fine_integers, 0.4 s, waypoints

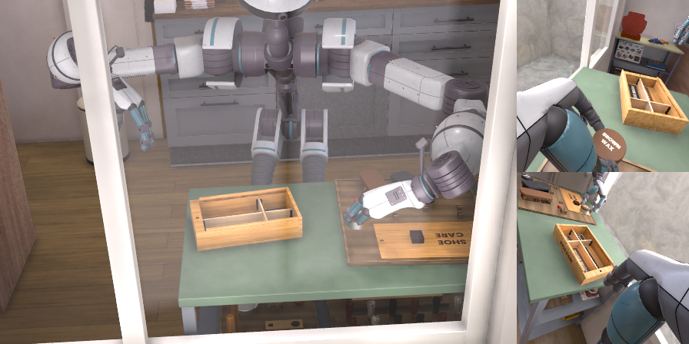R 661 -330 206, 0 0 -100, 58 82 0, 119, tips 21 -14 152, 30 130 154, 6 130 155. L 824 282 89, -52 -42 -74, -63 78 -1, 30, tips 21 -23 153, 22 -91 155, 8 -55 79. Camera 2318 293 1002, -87 -15 -47, -15 99 -4
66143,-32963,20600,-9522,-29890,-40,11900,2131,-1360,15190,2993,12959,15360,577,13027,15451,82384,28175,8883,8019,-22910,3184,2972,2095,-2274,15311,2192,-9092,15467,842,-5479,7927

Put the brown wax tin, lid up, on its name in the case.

66122,-33045,20592,-9526,-29891,-49,11900,2124,-1353,15192,2996,12954,15362,572,13022,15453,79780,22756,12132,4891,-24428,2242,1541,2242,-4175,14994,2470,-7231,15075,842,-5634,7900
